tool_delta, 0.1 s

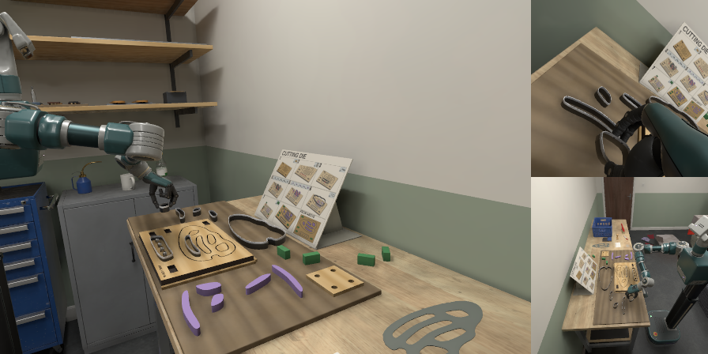R -413 327 1231, 1 100 -1, 94 -1 33, 32, tips 15 22 124, 24 69 125, 7 69 125, -10 40 59, -21 40 54. Base. Camera 416, -1 19 98, 100 5 0

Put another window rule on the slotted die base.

R439523494500500500485t502523494i498488497m499489496r500501498l500501498 B500500500
